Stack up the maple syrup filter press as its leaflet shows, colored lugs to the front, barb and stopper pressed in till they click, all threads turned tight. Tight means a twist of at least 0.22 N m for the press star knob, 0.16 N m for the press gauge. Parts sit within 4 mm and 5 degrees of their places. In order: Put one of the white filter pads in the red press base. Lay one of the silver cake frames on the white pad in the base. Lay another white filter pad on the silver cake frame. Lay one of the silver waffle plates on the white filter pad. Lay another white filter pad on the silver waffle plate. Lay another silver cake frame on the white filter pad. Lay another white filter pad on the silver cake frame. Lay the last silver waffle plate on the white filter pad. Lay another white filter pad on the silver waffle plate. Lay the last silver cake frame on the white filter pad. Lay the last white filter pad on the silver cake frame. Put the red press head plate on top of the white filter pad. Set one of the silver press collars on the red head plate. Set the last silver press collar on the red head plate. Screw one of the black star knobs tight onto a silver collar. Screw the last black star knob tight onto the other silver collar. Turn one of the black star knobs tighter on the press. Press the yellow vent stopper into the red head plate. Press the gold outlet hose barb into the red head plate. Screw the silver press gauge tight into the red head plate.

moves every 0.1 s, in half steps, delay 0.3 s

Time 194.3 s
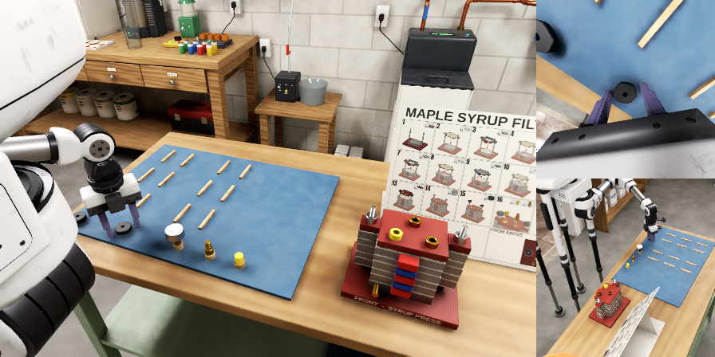C534 R411638401500600500586500552043e351556338

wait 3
R500478500
R502452499
R512424497
R527412492
R557420484500498500500
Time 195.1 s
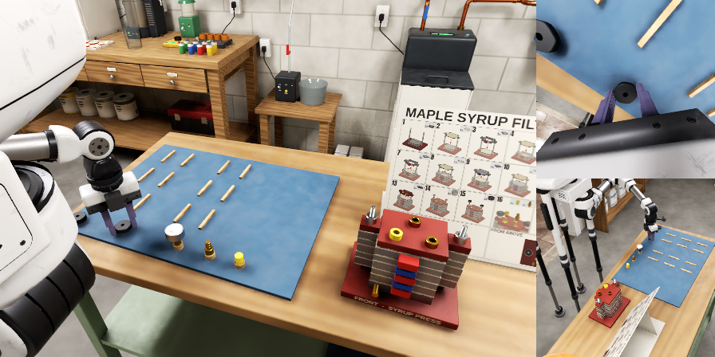C534 R411635401500600500586500552036e351555338

R584440476499496498500e523470535
R604458471e532474554
R609466469499496498500e539480564
R611470468500496500500
R611472468500494500500
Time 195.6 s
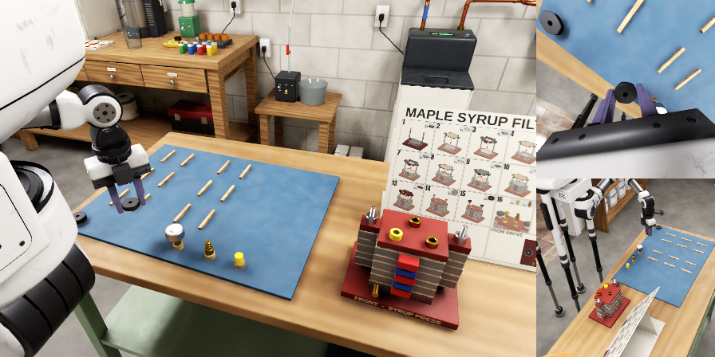C534 R424617397500600501585500553036e354545340

R611472468
R611472468499496498500e563492577
R610470466499494498500e567510581
R611470468499494498500e577502579
R611470468500496500500e590486573
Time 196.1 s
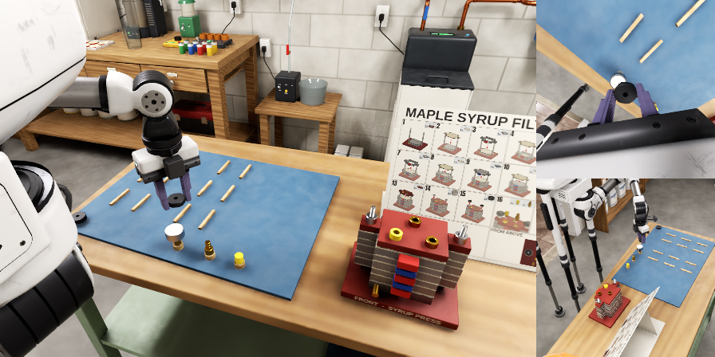C534 R451609389499600500583500556036e366538357

R611472468502496499500e594504573
R610472466501494497500e600506566
R610472466499494498500e605492554
R610470466e612480545
R610470466500496500500e614504546
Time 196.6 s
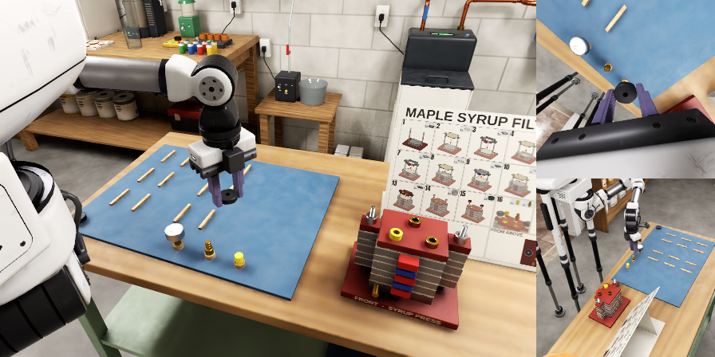C534 R479602381500600501580500560036e387537377

R609472469499494498500e615508537
R609474469499494498500e615496523
R610474466e617482509
R612476465502496499500e617478500
R612482465501494497500e615486495
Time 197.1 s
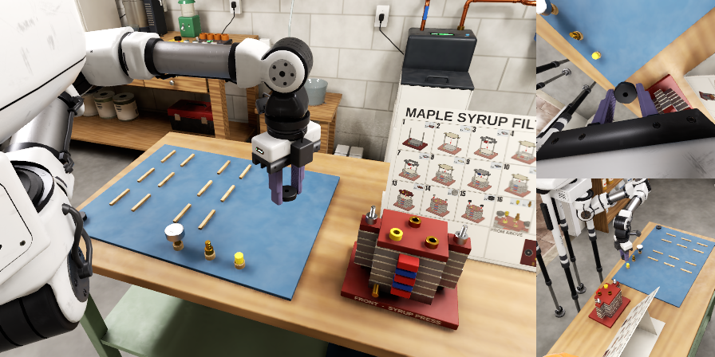C534 R506595373500600500577500564036e415537389

R611486468501494497500e614490488
R610490466499496498500e613496482
R613494467500496500500e612500476
R613498467502494499500e612506470
R611500468501494497500
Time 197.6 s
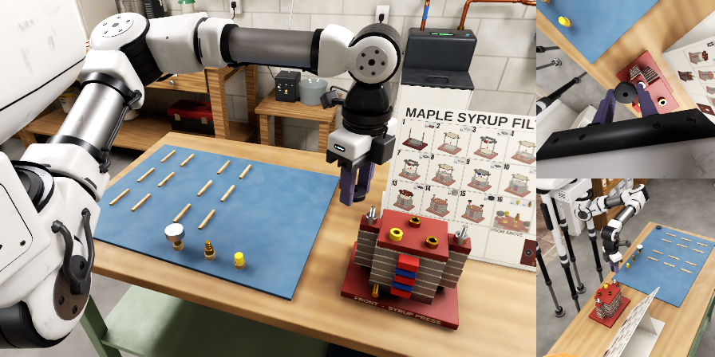C534 R534590364500600500574500567036e445533389

R606500468501496497500
R597502472499496498500
R579508476
R559514484
R540522490
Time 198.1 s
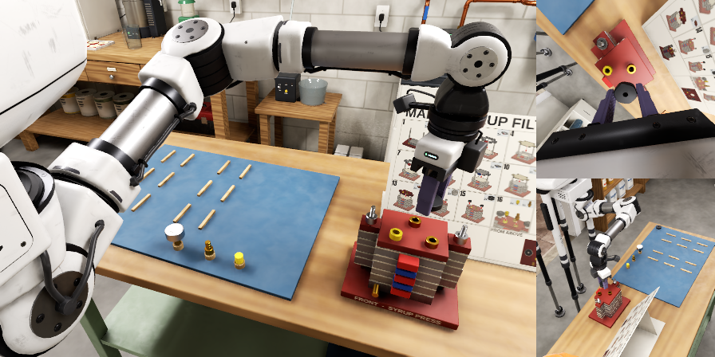C534 R562589356500600500572500570036e473534381

R524526495
R511522499
hold
hold
hold
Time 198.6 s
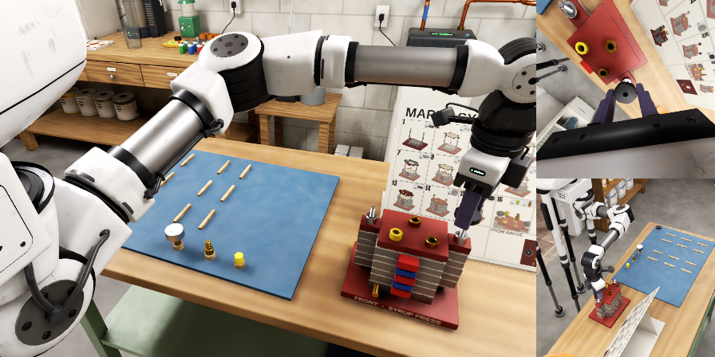C534 R574594352500600500571500571036e486538374

hold
R500504500
R500508500
R500510500
R500508500
R500506500
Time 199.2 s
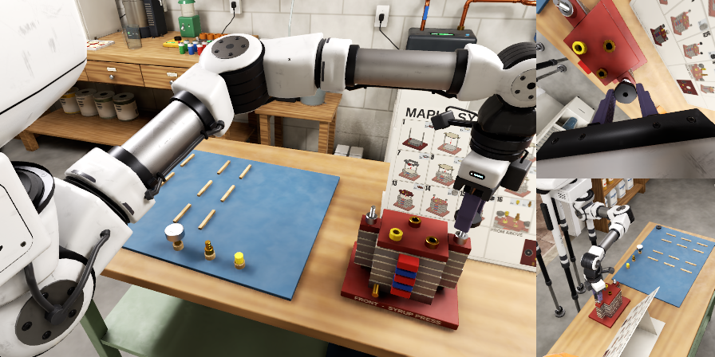C534 R574595352500600500571500571036e486539374

R500506500
hold
hold
hold
hold
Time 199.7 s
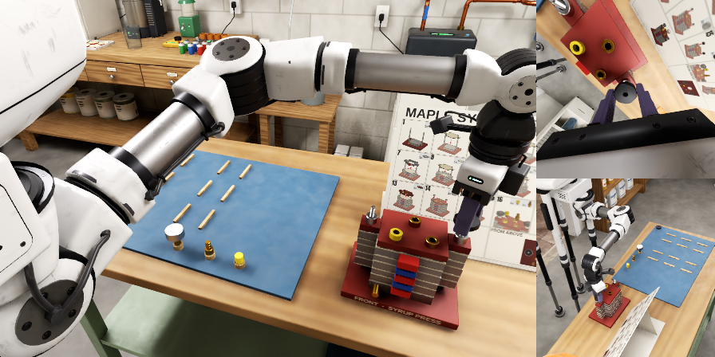C534 R574597352500600500571500571036e486540374

hold
R500508500
R500516500
R500518500
R500514500500506500500
R500508500500544500500
R498504501501586502500
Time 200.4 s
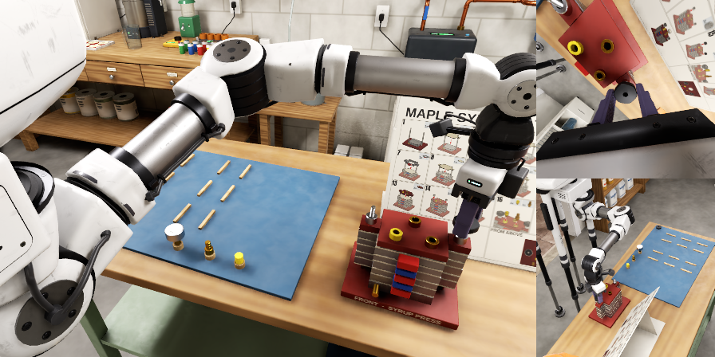C534 R574598352500600500571500571036e486540375

R498504501501610502500
R498504501501616502500
R498504501501616502500
R498504501501616502500
R498504501501616502500
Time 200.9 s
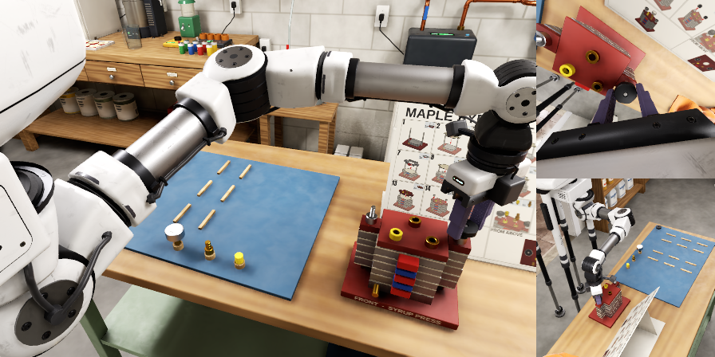C534 R574600352500600500595500530036e487543375

R498504501501616502500
R498504501501616502500
R498504501501618502500
R498504501501618502500
R498504501501616502500
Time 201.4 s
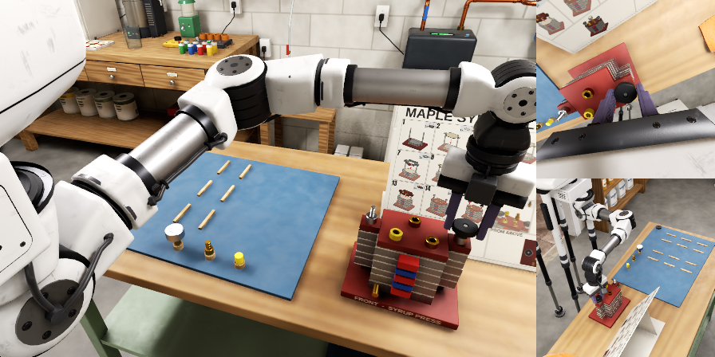C534 R574600352501600499577499436036e487547376

R498504501503616501500
R498504501503616501500
R498504501503616501500
R498504501503616501500e505520502
R497504499503618501500
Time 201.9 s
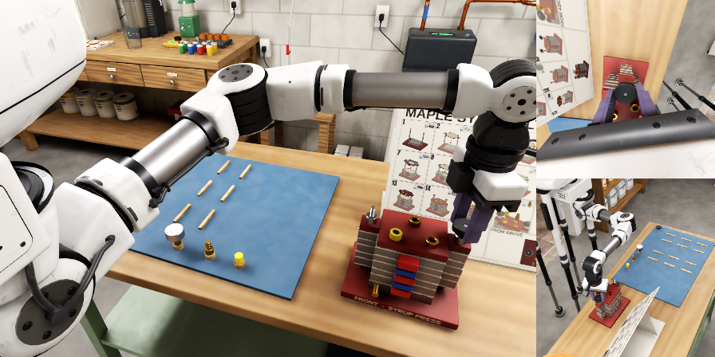C534 R574600352501600499488499401036e487550377

R497504499501618502500
R497504499501618502500
R497504499501616502500
R497504499501616502500
R497504499501616502500
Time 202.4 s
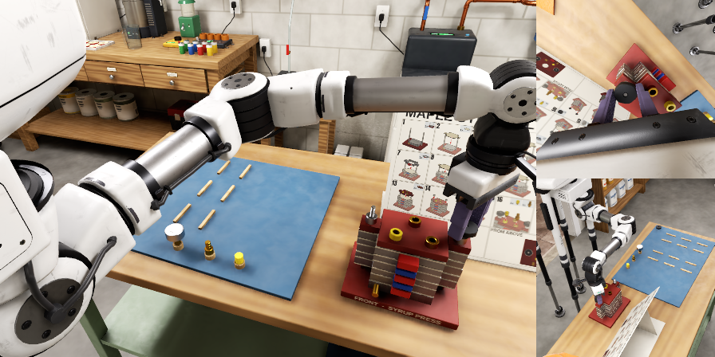C534 R574600352500600500410500456036e488553377

R497504499501618502500
R497504499501618502500
R497506499502616504500
R497506499502616504500
R497506499502616504500
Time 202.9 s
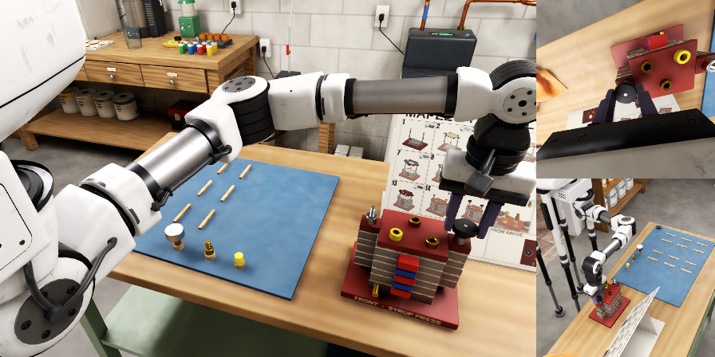C534 R574600352501600500415501552036e488554377

R497506499501610502500
R497504499501572502500
R496504500501532502500
hold
hold
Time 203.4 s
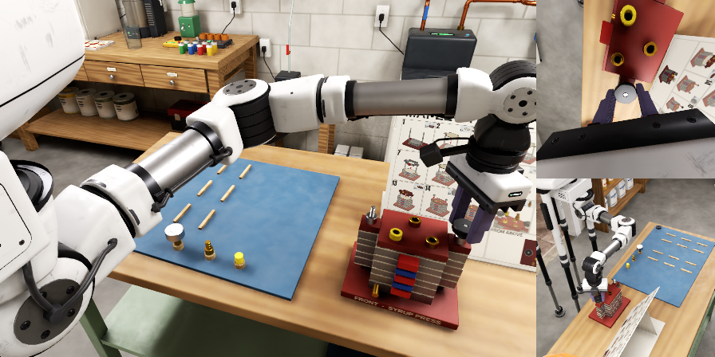C534 R574600352501600499496501600036e488556377

R500500500500500500500
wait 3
R500500500500500500510
R500500500500500500509
hold
hold
R500500500500496500500
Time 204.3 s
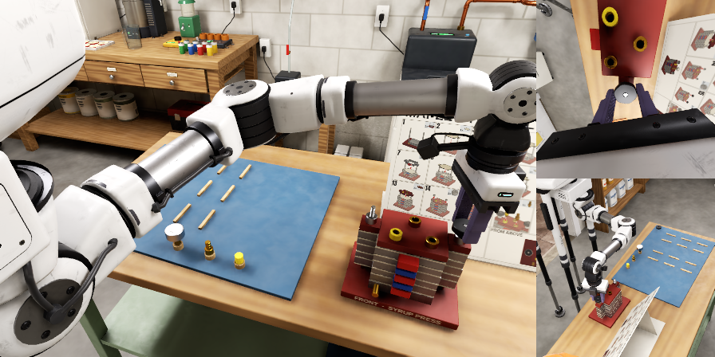C534 R574600352501600499510501600036e488556377

R498502501503464501500
R498504501503420501500
R497504499500390500500
R497502499499382498500
R498500501499382498500
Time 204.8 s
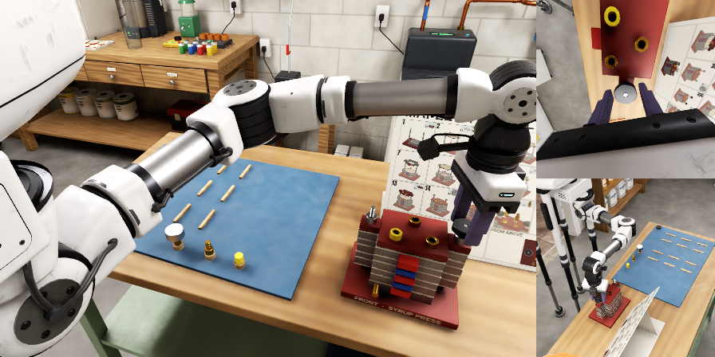C534 R574600352500600500501500600045e489555377

R500500500500382500500
R502500499500382500500
R502498499500382500500
R500498500499382498500
R498500501499382498500
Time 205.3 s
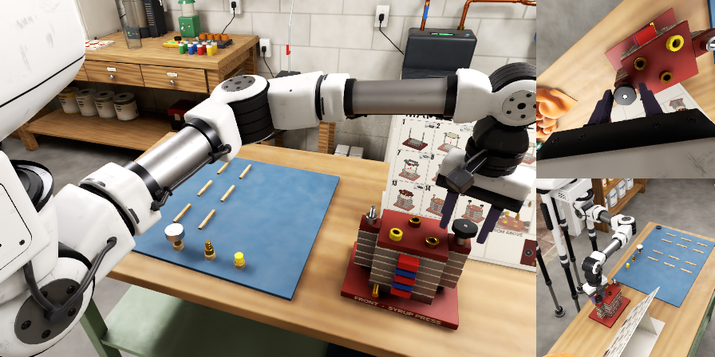C534 R574601352500600500412500547045e488553377

R500500500499382498500
R502500499500382500500
R500500500500382500500e500498500
R500500500502382499500
R500500500501380497500
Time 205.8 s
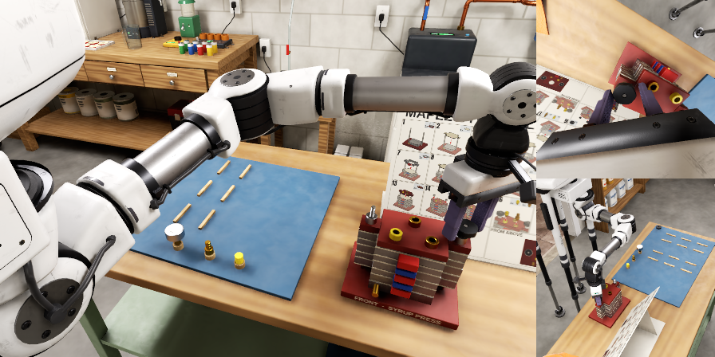C534 R574601352500600500409500458045e488551377

R500498500499382498500
R500500500499382498500
R500500500500382500500
R500500500500382500500
R500498500500382500500
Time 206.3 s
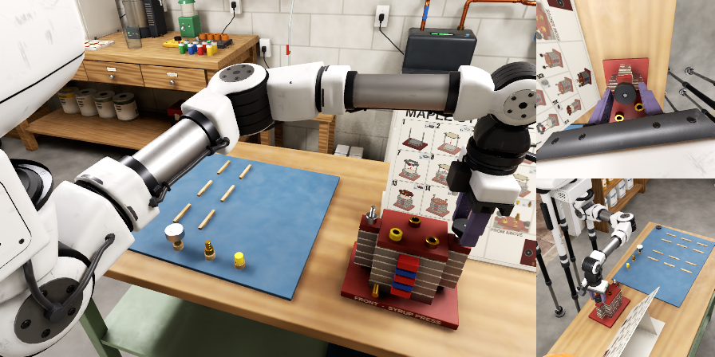C534 R574600352500600500489500401045e487549377

R500498500499382498500
R500500500501382497500
R500500500500382500500
R500500500500382500500
R500500500499380498500
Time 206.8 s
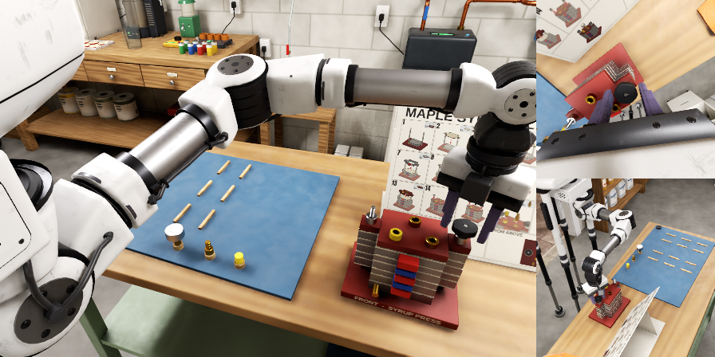C534 R574600352500600500579500439045e487546376

R500500500499382498500
R500498500500382500500
R500498500500384500500
R500500500500418500500
R500500500500462500500
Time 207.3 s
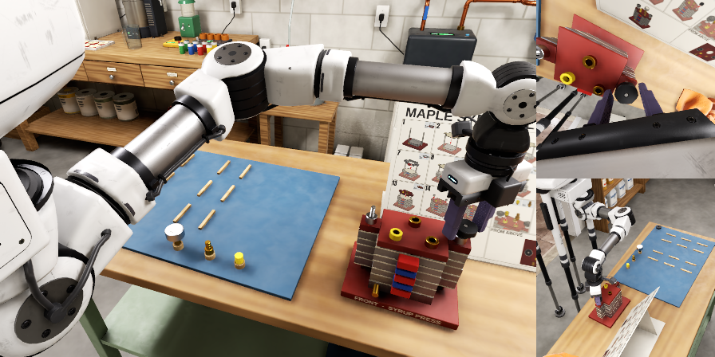C534 R574601352501600500593500537045e486541375

hold
hold
R500500500500502500479
hold
hold
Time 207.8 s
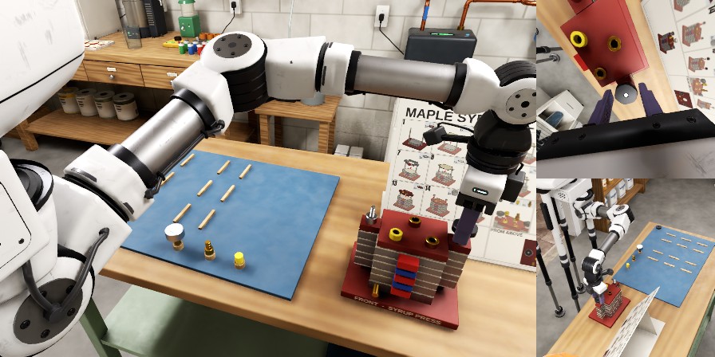C534 R574600352500600500558500581045e486538374

hold
hold
hold
R500500500500502500500
R500500500500536500500
R500500500500580500500
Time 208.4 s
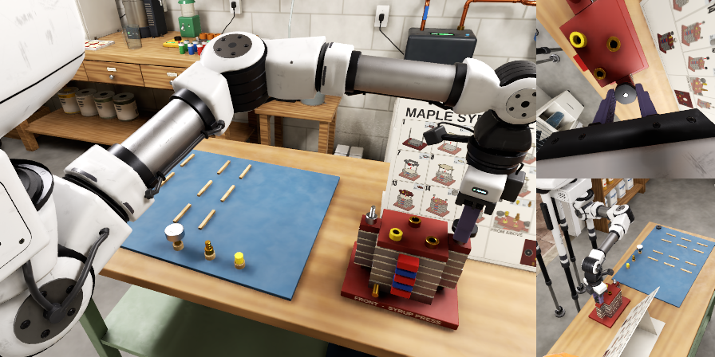C534 R574600352500600500559500581034e486538374

R500502500500610500500
R499502498501618502500
R499502498501618502500
R499502498501618502500
R499502498501618502500
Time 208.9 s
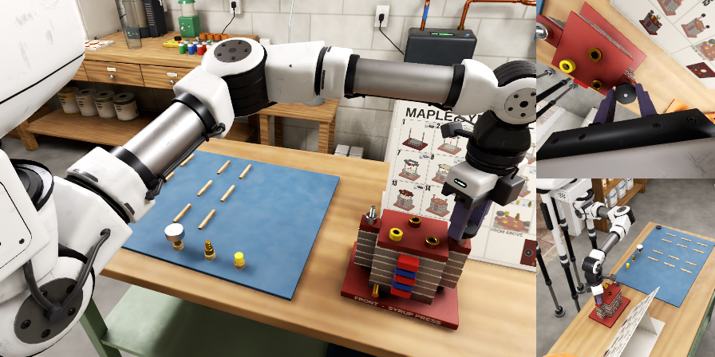C534 R574600352500600500593500538034e486540375

R499502498501618502500
R499502498501618502500
R499502498501618502500
R499502498502620504500
R497502499502620504500
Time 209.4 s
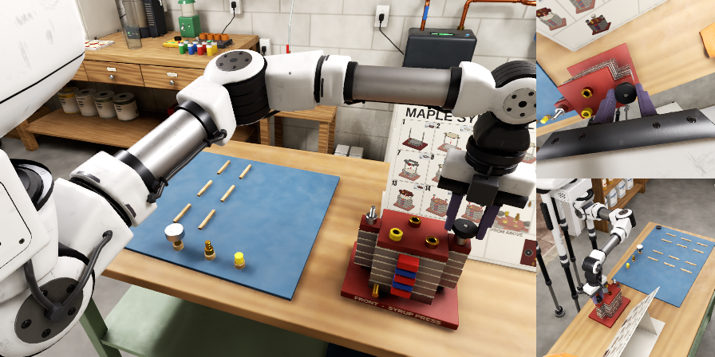C534 R574600352501600500580499441034e487544376

R497502499502618504500e504518500
R497502499502618504500
R497502499502618504500
R500502500504618503500
R500502500503618501500
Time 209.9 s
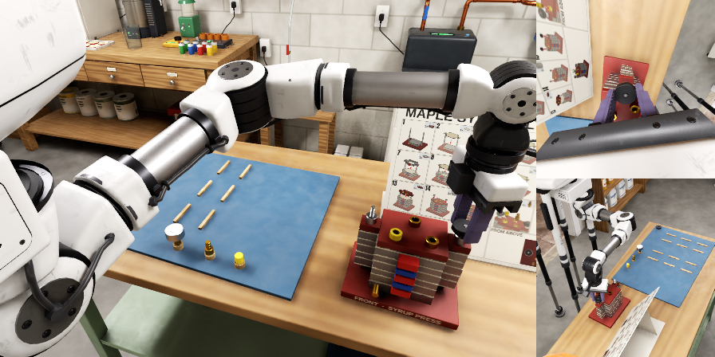C534 R574600352501600499491499400034e487548377

R500502500503618501500
R500502500503618501500
R500502500503618501500
R500502500503620501500
R500502500503620501500
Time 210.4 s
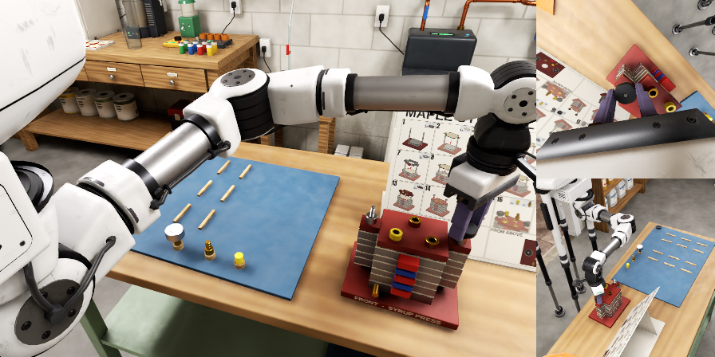C534 R574600352500600499410500456034e488551377

R500502500501618502500
R500502500501618502500
R500502500500618500500
R500502500501618502500
R500502500501618502500
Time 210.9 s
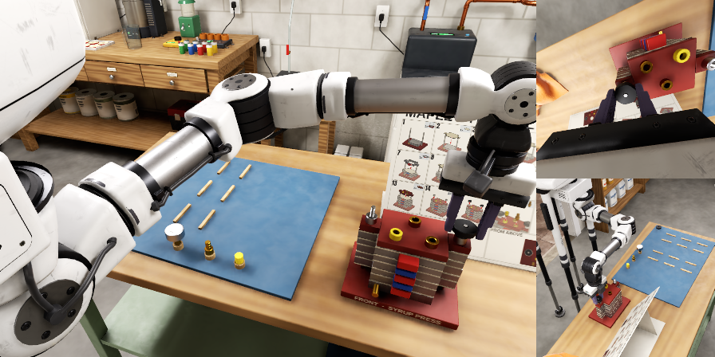C534 R574600352500600500416500554034e488553377

R502502499501616502500
R502502499501582502500
R502502499500538500500
hold
hold
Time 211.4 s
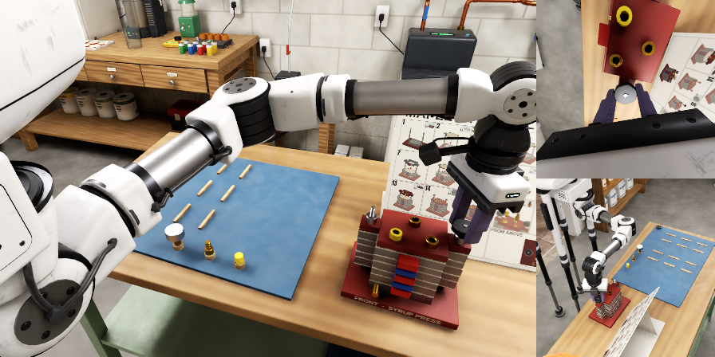C534 R574600352500600500501500600034e488555377

R502502499502500499511
hold
hold
hold
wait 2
R498500501500496500500
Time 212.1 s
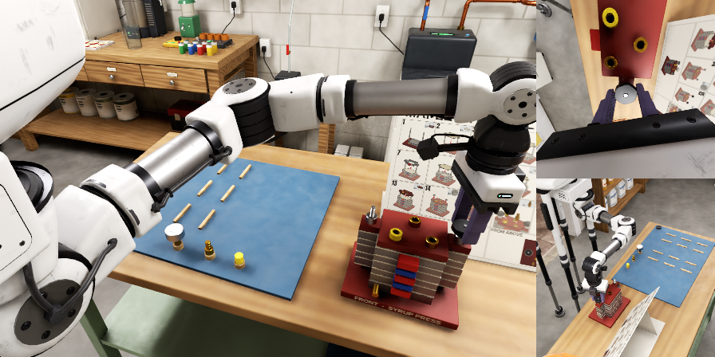C534 R574600352500600500510500600044e488555377

R498500501500462500500e503508501
R500500500500418500500
R500500500500390500500
R500500500500382500500
R500500500499382498500
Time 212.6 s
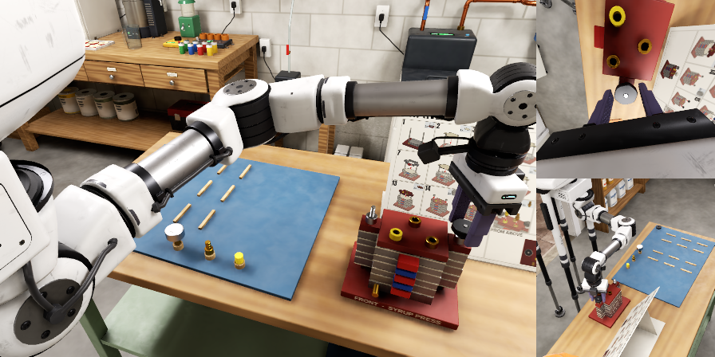C534 R574601352500600500493500600045e488555377

R500500500499382498500
R498500501500382500500
R500500500500382500500
R500500500499382498500
R500500500499382498500
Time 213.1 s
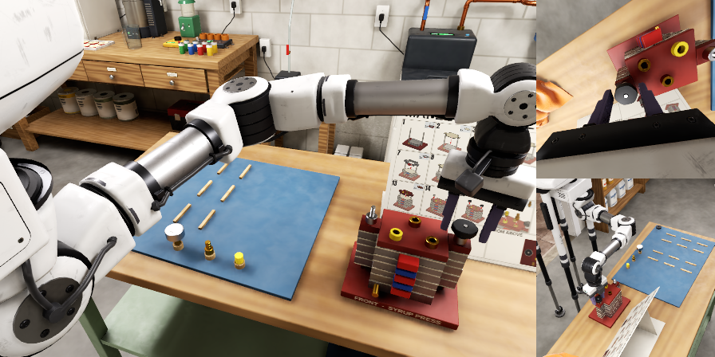C534 R574601352500600500412500547045e488554377

R500498500500382500500
R500500500500382500500
R500500500502382499500
R500500500501382497500
R500498500499382498500
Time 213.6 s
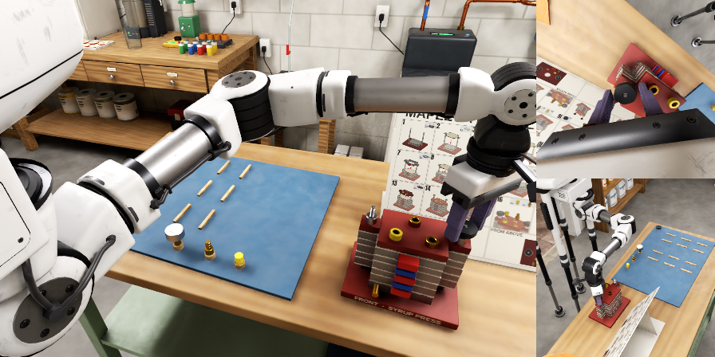C534 R574601352500600500414499448045e488552377

R500500500499380498500
R500500500500380500500
R500500500500382500500
R500500500500382500500
R500500500499382498500
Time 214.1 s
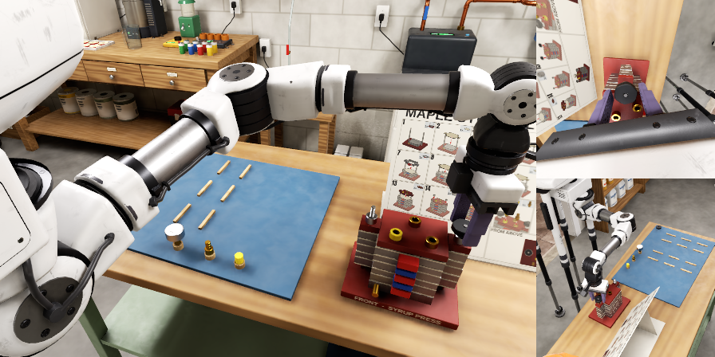C534 R574601352500600500500500400045e487549377

R500500500501382497500
R500500500502382499500
R500500500500382500500
R500500500499382498500
R501500502499382498500
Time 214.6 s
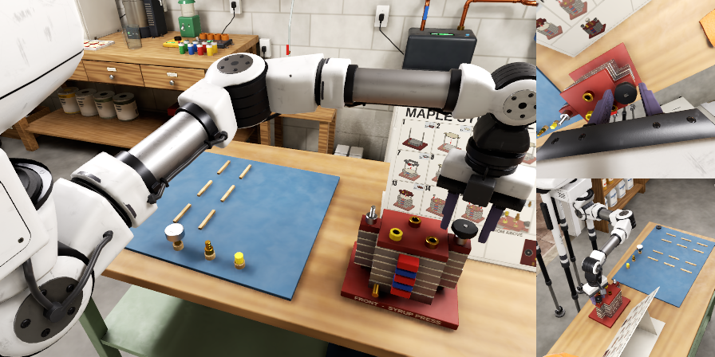C534 R574601352500600500586500448045e487546376

R500498500499382498500
R500498500500382500500
R499500498500384500500
R500500500500418500500
hold
